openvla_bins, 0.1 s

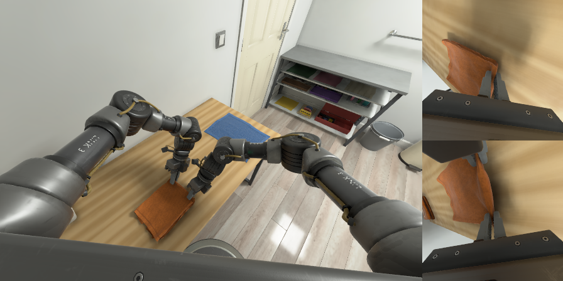R -90 247 675, -49 75 43, 53 -13 84, 7. L -178 192 721, -30 89 33, 53 -13 84, 8. Base. Head 5 50. Camera 706, 0 -64 -77

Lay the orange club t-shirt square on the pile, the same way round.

128 123 122 132 130 127 11 127 124 122 132 130 127 19 128 128 128 128 128
